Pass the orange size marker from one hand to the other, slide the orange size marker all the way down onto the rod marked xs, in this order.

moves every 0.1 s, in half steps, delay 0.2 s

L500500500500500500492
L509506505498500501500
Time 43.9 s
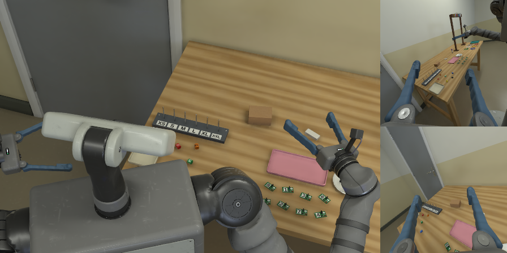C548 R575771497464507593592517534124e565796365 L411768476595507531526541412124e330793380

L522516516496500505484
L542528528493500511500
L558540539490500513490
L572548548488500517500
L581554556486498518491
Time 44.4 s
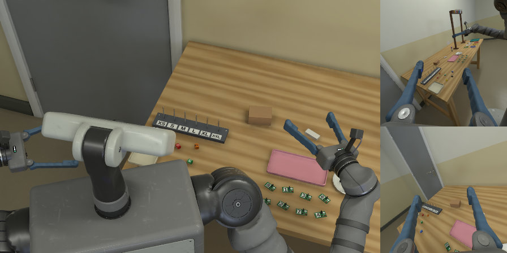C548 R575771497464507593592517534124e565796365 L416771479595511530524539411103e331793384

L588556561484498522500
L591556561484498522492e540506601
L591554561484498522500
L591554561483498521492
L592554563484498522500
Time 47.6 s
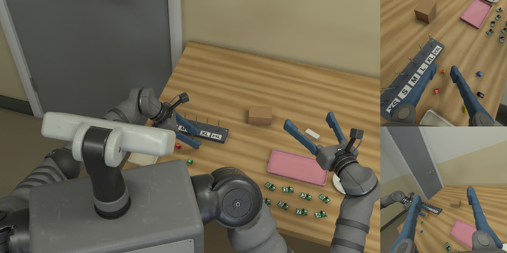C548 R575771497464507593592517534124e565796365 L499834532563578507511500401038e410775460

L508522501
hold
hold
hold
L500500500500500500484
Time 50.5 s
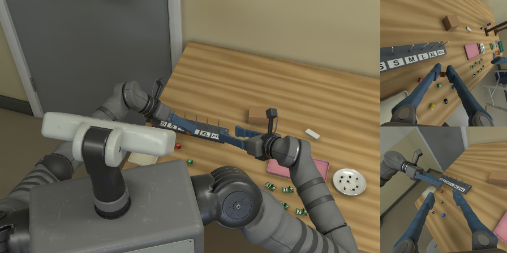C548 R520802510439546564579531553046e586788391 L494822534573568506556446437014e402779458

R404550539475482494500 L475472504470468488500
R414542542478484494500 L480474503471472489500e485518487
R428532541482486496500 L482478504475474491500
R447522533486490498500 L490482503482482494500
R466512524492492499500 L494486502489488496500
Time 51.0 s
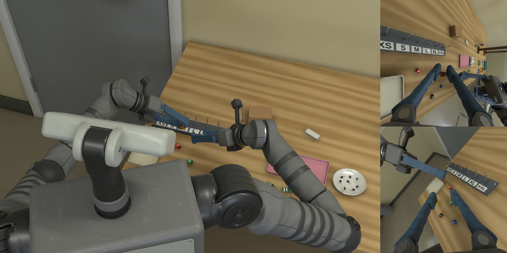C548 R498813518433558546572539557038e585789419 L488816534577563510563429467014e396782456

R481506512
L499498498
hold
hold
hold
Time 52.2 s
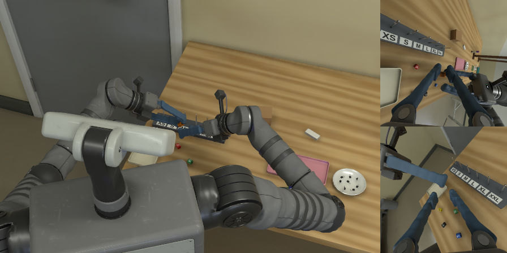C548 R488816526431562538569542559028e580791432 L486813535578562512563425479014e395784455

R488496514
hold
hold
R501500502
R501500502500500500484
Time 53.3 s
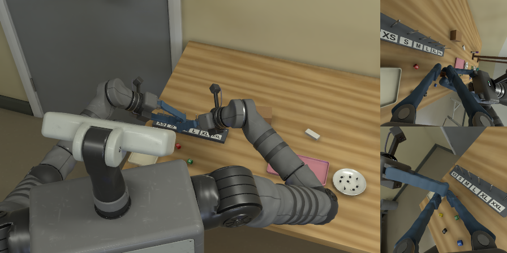C548 R485815530431562537570542558014e576791438 L486813535578561512562425480014e395784455

hold
L500500500501500502511
hold
hold
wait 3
R497500502 L495494506
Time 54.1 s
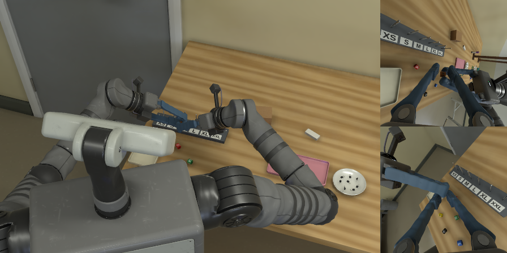C548 R485815530431562537570542558014e576791438 L486813535578562512563425479025e395784455

R496502508499498496500 L484486518
R494506518499494488500 L463476524501498507506
R489508529497490480500 L437470524502494516500
R485508539495488471500 L414466514506490524507
R481508548494486466500 L396470500506486528500
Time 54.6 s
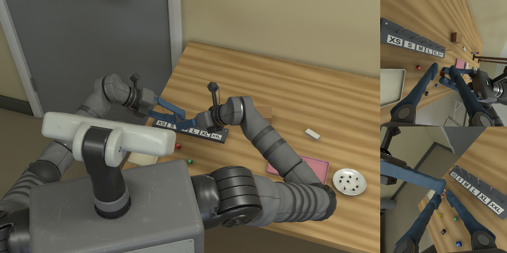C548 R485815532433565536570539560014e576790441 L482811538576564513565427480031e394782456

R481508553493484462500 L394472491505486529500e417486494
R479508554495484461500 L402476488505488526500
R480508556495484461500 L423480492504490522500
R480510556495484461500 L445486495502494516500
R480512556494484459500 L469492499500496510500
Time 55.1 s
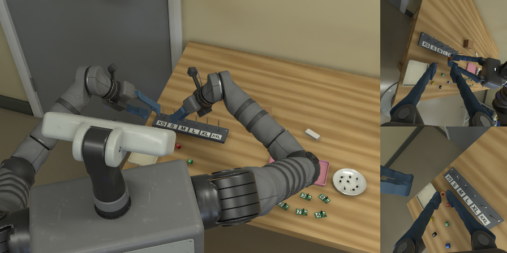C548 R480818543449582525571523567014e567782461 L461804537560576523580442484038e378778456

R480514556494482459500 L484496499
R481514550495484464500
R483514544495486468500
R489514534498490474500
R493510523498492481500e458468530
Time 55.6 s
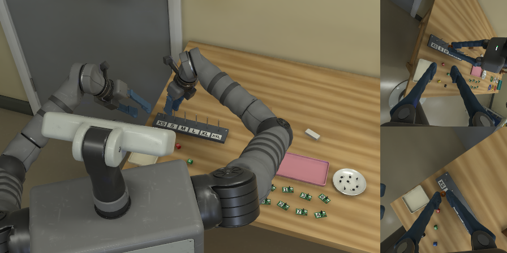C548 R476821555472595516566507575014e550770481 L455803537555580525584447486038e372776456

R498508514500496487500e476476518
hold
hold
R500500500
hold
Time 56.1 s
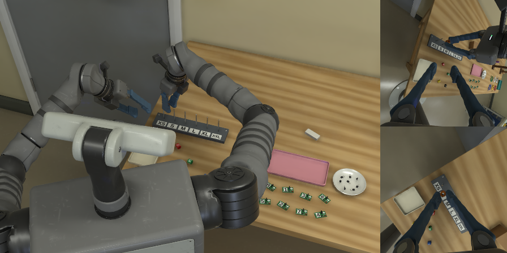C548 R474823559483597514563500578014e541764487 L455803537555580525584447486038e372775456

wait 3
R491502507
R483502514
R477504516
R481506515501500502500
R487508510
R494508505
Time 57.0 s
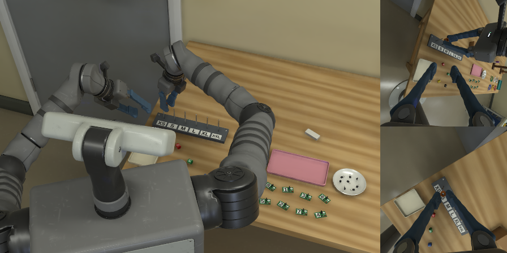C548 R472823561483598514563500578014e538763488 L455803537555580525584447486038e372776456

R496510501
R498512501
R500514500
R500518500
R500526500
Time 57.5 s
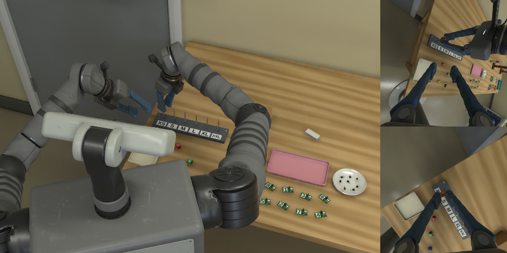C548 R470825562482597514563500578014e536764489 L455803537555580525584447485038e372775456

R500536500
R500546500
R500552500
R500550500
R500542500
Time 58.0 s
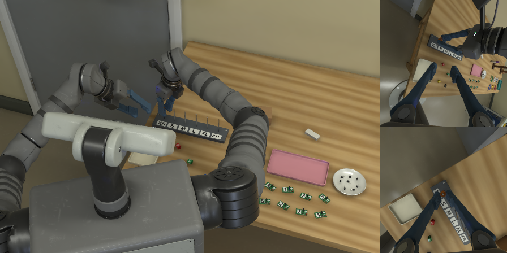C548 R470831562482597514563500578014e535767488 L455803537555580525584447486038e372775456

R500526500e497504500
R500516500e501496502
hold
hold
hold
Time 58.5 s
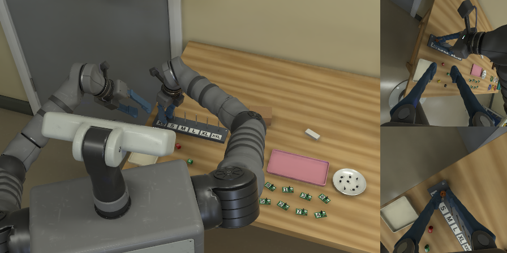C548 R470840562482597514563500578014e533770487 L455803537555580525584447486038e372775456

R500500500500500500510
R500500500500500500509
hold
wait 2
R500502500
R500500500
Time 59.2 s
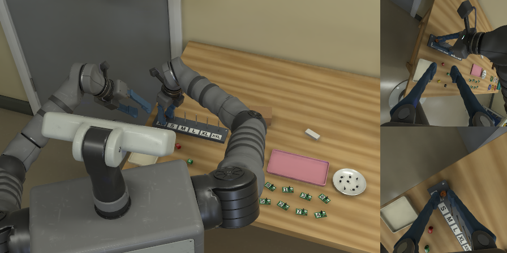C548 R470840562482597514563500578023e533769487 L455803537555580525584447485038e372775456

R502488499
R503470498
R503448498504500505500
R505432496509500511500
R506420495514500517500
R508414494517498522508
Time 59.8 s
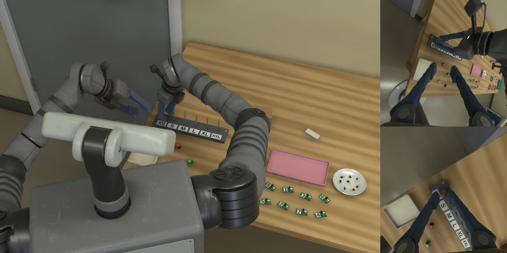C548 R471834562481597516563500578023e536768487 L455803537555580525584447485038e372776456

R508420494517498522500
R509430495513500520515
R505450496509500515500
R502466499507500512500
R500482500
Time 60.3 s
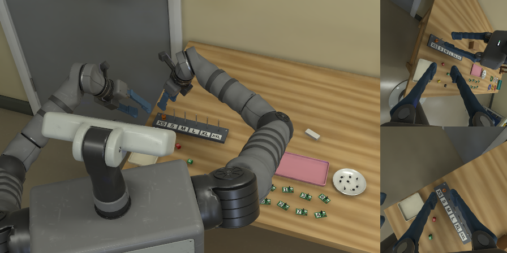C548 R472817561466590527563500578038e550766483 L455803537555580525584447485038e372776456

hold
R499498498
hold
hold
hold
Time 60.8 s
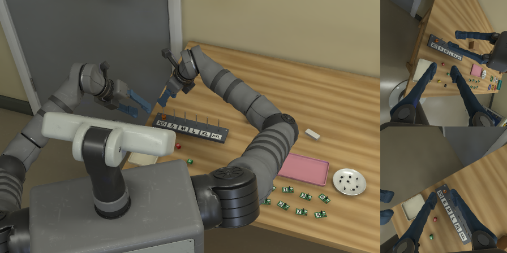C548 R473813560463588529562501578038e554766481 L455803537555580525584447486038e372776456

hold
hold
hold
hold
hold
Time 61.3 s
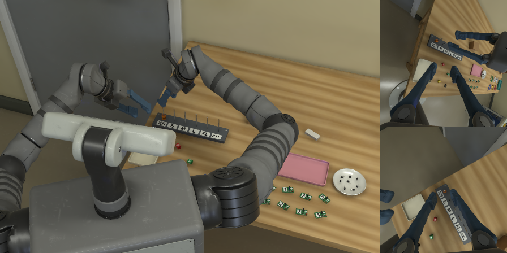C548 R473813560463588529562501578038e554766481 L455803537555580525584447485038e372775456

hold
hold
hold
hold
hold
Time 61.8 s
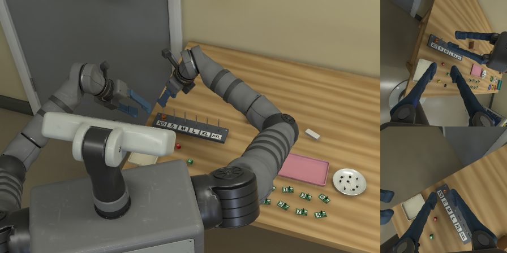C548 R473813560463588529562501578038e554766481 L455803537555580525584447485038e372775456

done
